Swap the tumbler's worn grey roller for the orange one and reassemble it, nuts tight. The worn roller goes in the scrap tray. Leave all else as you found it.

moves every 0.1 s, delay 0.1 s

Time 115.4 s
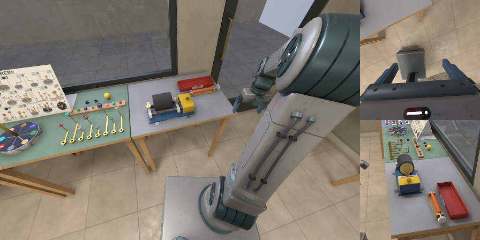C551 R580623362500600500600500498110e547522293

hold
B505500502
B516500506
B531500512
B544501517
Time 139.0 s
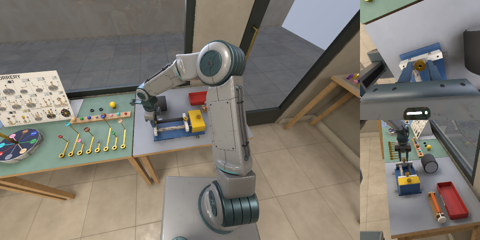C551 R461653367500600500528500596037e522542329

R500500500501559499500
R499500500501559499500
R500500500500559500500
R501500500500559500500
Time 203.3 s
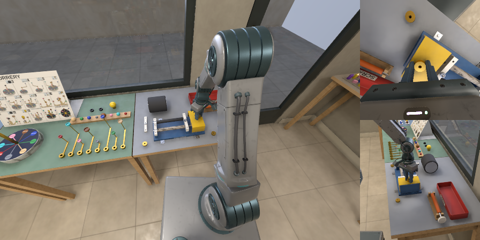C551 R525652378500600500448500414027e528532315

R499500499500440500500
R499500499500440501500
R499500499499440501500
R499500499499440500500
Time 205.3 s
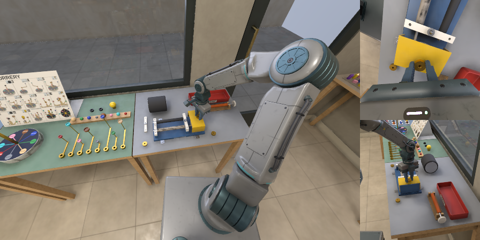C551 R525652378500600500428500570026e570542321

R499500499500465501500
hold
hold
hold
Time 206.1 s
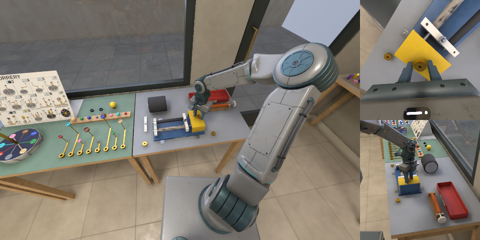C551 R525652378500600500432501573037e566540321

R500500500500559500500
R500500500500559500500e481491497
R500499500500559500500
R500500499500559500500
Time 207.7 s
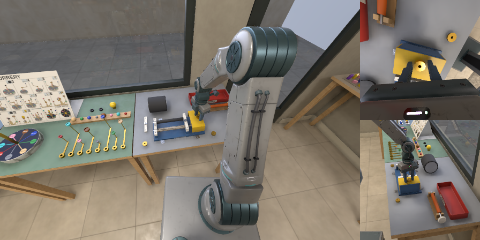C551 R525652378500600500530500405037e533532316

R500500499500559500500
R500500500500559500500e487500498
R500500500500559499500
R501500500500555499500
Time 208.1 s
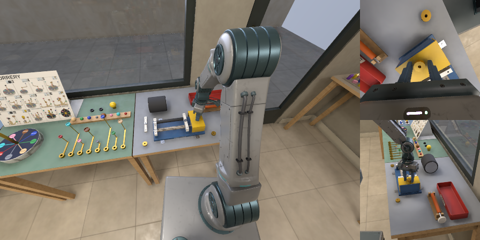C551 R525652378500600500444500417037e527532315

R500500500500535500500
hold
hold
hold
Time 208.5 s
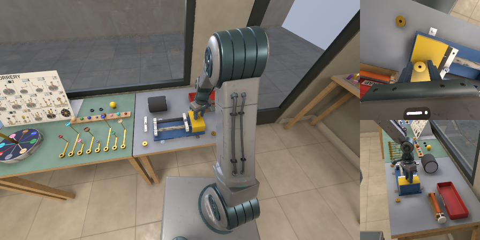C551 R525652378500600500415500447037e524532315

R500500500500475500463
R500500499500450500500
R500499500500441500500
R500499499500441500500e518499501
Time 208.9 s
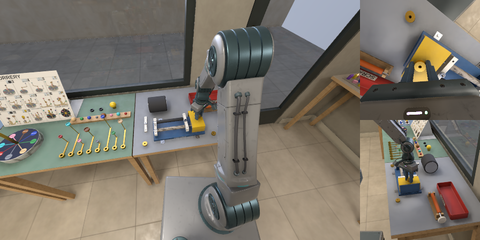C551 R525652378500600500449500414028e528532315

R500499499500441500500
R499499499500441500500
R499499499500440501500
R499499499500440501500
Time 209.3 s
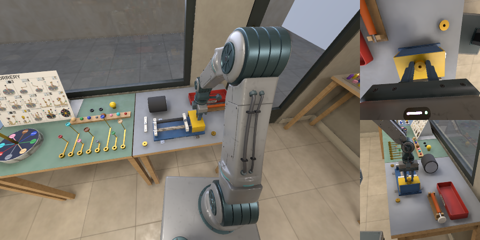C551 R525652378501600500535500406028e535532316

R499499499500441500500
R500499499500441500500
R500499498499441500500e520502502
R500499498499441500500
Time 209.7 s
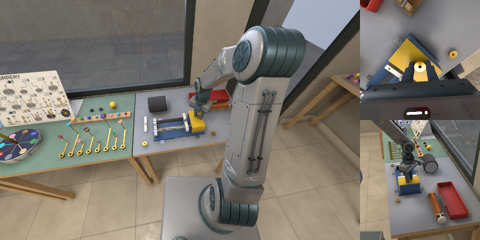C551 R525652378500600501595500469028e543532317

R500499498499440500500
R500499498499440500500
R500499498499441500500
R500499498499441500500
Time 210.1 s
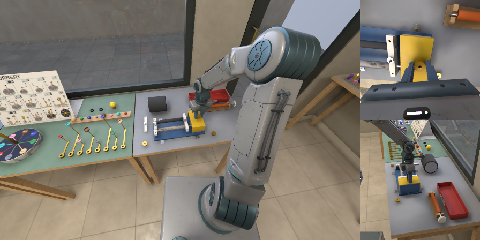C551 R525652378500600501583499555028e550534317

R500499498499441500500
R500499498499441500500
R500499498499441500500e524509504
R500499499499440500500
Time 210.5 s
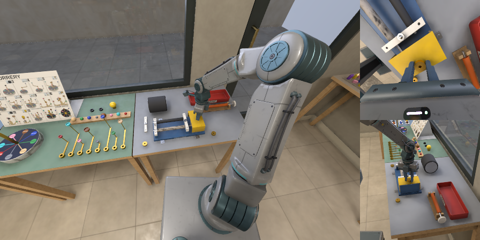C551 R525652378500600501510499600028e559537319

R500499499499440500500
R500499499499441500500
R500499499499441501500
R500499499499445501500
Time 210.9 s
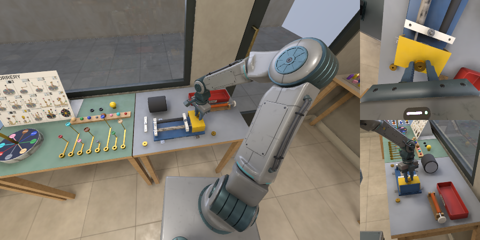C551 R525652378500600500428500570028e569542321

R500499499500466500500
R499499499500488500500
hold
hold
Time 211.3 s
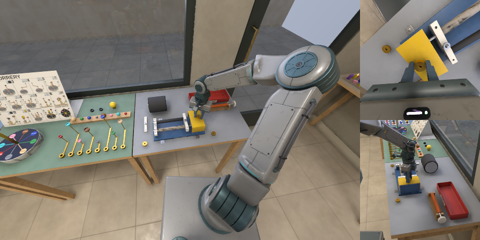C551 R525652378500600500406500534028e572544322

R500499499500525500510e493495498
R500499499500550500500
R499500499500559500500
R500500500500560500500
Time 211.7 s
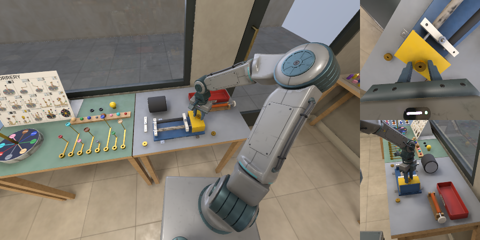C551 R525652378500600500432500573038e566540320

R501500500500559500500
R500499500500559500500
R500500500500559500500
R500500500500559500500
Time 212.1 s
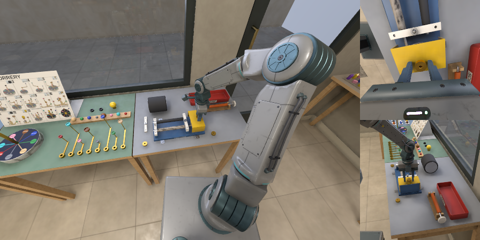C551 R525652378500600500515500599038e556535318

R500500500499559500500e483495498
R500499500499559500500
R500500500500559499500
R500500500500559499500
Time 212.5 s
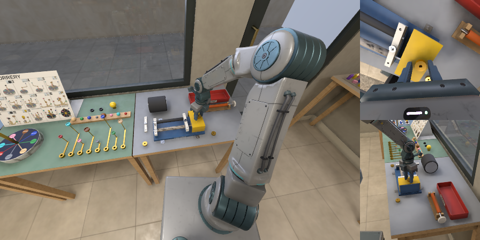C551 R525652377500600500587500550038e548533317

R500500500500559500500
R501500500500559500500
R500499500500559500500
R499499500500559500500e487498498
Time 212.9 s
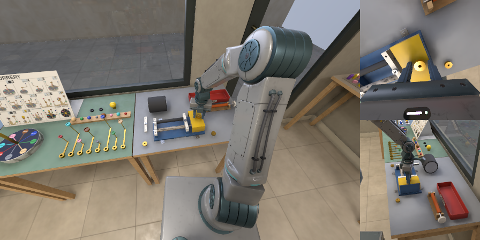C551 R525652377500600500593500464038e540532316

R500500500500559500500
R500500499500559500500
R500500499500559499500
R500500500500559499500
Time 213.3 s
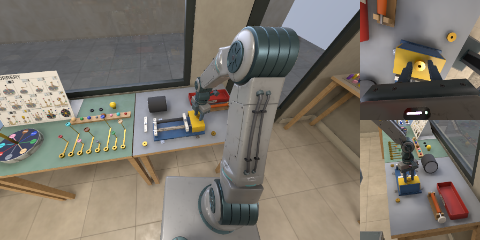C551 R525652377500600500530500405038e533531315

R500500501500559500500
R500500500500559500500
R500500499500559500500
R500500500500555500500e489501498
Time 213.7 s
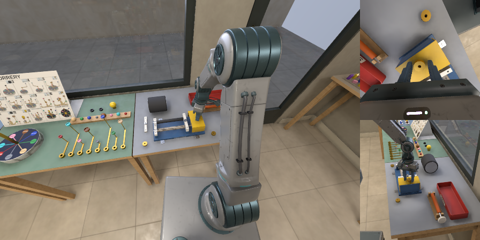C551 R525652377500600500444500417038e526531315

R500500500500535500500
R501500500
hold
hold
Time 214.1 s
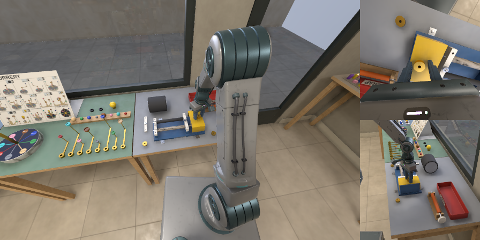C551 R525652377500600500415500447038e525532315

R500500500500475500462
R500500500500450500500
R501500500500441500500
R499500499500441500500
